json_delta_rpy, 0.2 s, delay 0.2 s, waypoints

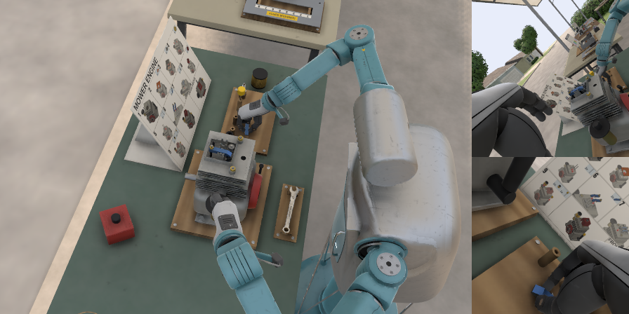R 462 -349 787, 0 -1 -100, 100 7 0, 0, tips 16 36 123, 16 58 124, 7 44 68. L 479 211 1127, 13 -32 -94, -35 87 -34, 82, tips 15 2 125, 21 -96 126, 4 -96 125. Base. Camera 459 779 2169, 1 -59 -81, -99 -14 9

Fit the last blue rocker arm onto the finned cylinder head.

{"right": {"position": {"x": 0.1, "y": 0.0, "z": 9.7}, "rotation": {"roll": 0.0, "pitch": -0.1, "yaw": 0.0}, "thumb": {"thumb_x": 1.0, "thumb_y": 12.1, "thumb_z": -3.9}, "index": {"index_x": 1.4, "index_y": -10.4, "index_z": -3.5}, "middle": {"middle_x": 0.0, "middle_y": 0.1, "middle_z": -4.4}}, "left": {"position": {"x": -0.2, "y": -1.0, "z": -0.2}, "rotation": {"roll": 0.0, "pitch": 0.2, "yaw": -0.2}, "thumb": {"thumb_x": 0.0, "thumb_y": 0.4, "thumb_z": 0.2}, "index": {"index_x": 0.1, "index_y": -0.2, "index_z": 0.0}, "middle": {"middle_x": -0.1, "middle_y": -0.5, "middle_z": 0.0}}, "base": {"forward": 0.2, "left": -0.3, "turn_left": 0.0}}
